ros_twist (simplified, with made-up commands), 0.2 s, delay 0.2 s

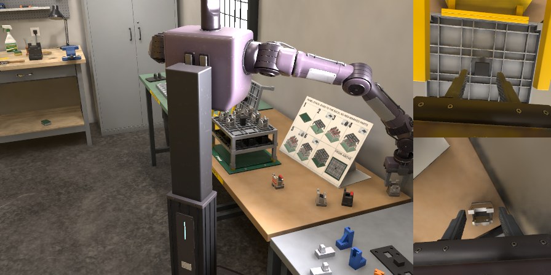R 364 -676 50, 17 8 -98, 41 -91 0, 56. L 724 218 186, 66 -57 -49, 65 76 0, 50. Base. Camera -1256 -723 906, 79 45 -41, 49 -87 -2

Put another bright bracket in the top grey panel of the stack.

right_twist: {linear: {x: -0.003, y: -0.002, z: -0.033}, angular: {x: 0.00, y: 0.00, z: 0.00}}
right_gripper: {position: 0.056}
left_twist: {linear: {x: 0.000, y: 0.000, z: 0.000}, angular: {x: 0.00, y: 0.00, z: 0.00}}
left_gripper: {position: 0.050}
cmd_vel: {linear: {x: 0.000, y: 0.000}, angular: {z: 0.00}}
